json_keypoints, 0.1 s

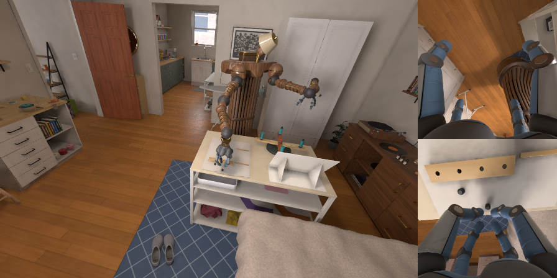R 750 -693 888, 0 1 -100, 99 11 0, 31, tips 0 -25 179, 24 0 178, 1 25 178, -25 0 178. L 251 663 1080, 0 0 -100, 95 -31 0, 195, tips 0 110 179, 110 0 179, 0 -110 179, -110 0 179. Base. Camera 1700 -1247 1790, -78 34 -53, 37 93 6
{"right": {"points": [750.3, -693.8, 1007.9, 724.9, -695.6, 888.0, 775.4, -690.2, 887.9], "thumb": [0.0, -25.1, 178.5], "index": [24.4, -0.3, 178.4], "middle": [0.6, 25.3, 178.4], "ring": [-24.8, -0.3, 178.3]}, "left": {"points": [251.2, 662.6, 1200.2, 353.7, 629.5, 1080.2, 148.8, 696.1, 1080.3], "thumb": [0.0, 109.7, 178.8], "index": [109.8, 0.0, 178.8], "middle": [0.0, -109.8, 178.8], "ring": [-109.8, 0.0, 178.8]}, "base": [0.0, 0.0, 0.000]}

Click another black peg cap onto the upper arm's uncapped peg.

{"right": {"points": [750.2, -693.2, 998.3, 725.4, -696.0, 878.2, 775.7, -690.7, 878.4], "thumb": [0.0, -24.6, 178.7], "index": [24.6, -0.3, 178.0], "middle": [0.6, 25.7, 178.6]}, "left": {"points": [251.0, 662.7, 1200.0, 353.4, 629.4, 1080.0, 148.5, 696.0, 1080.0]}}
